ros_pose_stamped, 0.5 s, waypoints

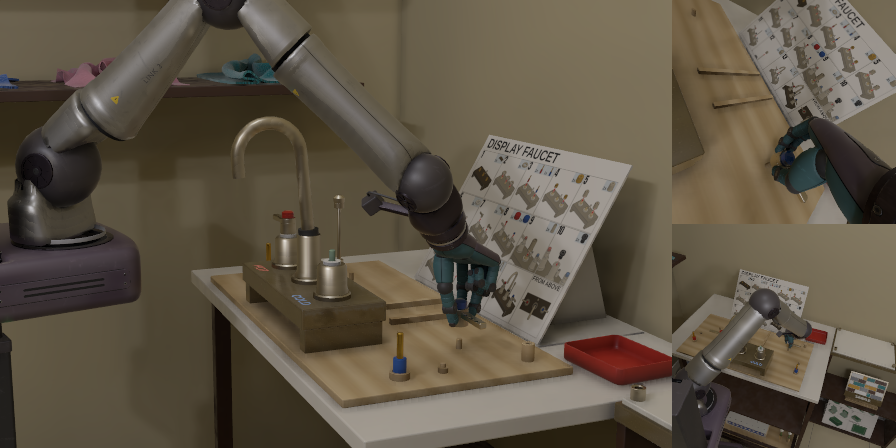R 530 -310 64, 3 -3 -100, 94 34 2, 16, tips 16 31 124, 24 62 125, 7 63 125, -10 43 56, -22 41 51. Base. Camera -380 -1370 479, 54 82 -20, 84 -55 0
pose: {position: {x: 0.5298, y: -0.3100, z: 0.0636}, orientation: {x: 0.573, y: 0.819, z: -0.004, w: 0.020}}
gripper: {position: 0.0165}
thumb: {thumb_x: 0.0156, thumb_y: 0.0308, thumb_z: 0.1240}
index: {index_x: 0.0242, index_y: 0.0617, index_z: 0.1248}
middle: {middle_x: 0.0067, middle_y: 0.0628, middle_z: 0.1252}
ring: {ring_x: -0.0100, ring_y: 0.0431, ring_z: 0.0559}
little: {little_x: -0.0218, little_y: 0.0413, little_z: 0.0508}
base: {forward: 0.0000, left: 0.0000, turn_left: 0.000}

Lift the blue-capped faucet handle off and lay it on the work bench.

pose: {position: {x: 0.5301, y: -0.3104, z: 0.0490}, orientation: {x: 0.573, y: 0.819, z: -0.005, w: 0.020}}
gripper: {position: 0.0022}
thumb: {thumb_x: 0.0176, thumb_y: 0.0566, thumb_z: 0.1141}
index: {index_x: 0.0219, index_y: 0.0500, index_z: 0.1209}
middle: {middle_x: 0.0059, middle_y: 0.0489, middle_z: 0.1193}
ring: {ring_x: -0.0102, ring_y: 0.0434, ring_z: 0.0557}
little: {little_x: -0.0212, little_y: 0.0409, little_z: 0.0515}
base: {forward: 0.0003, left: -0.0006, turn_left: 0.000}
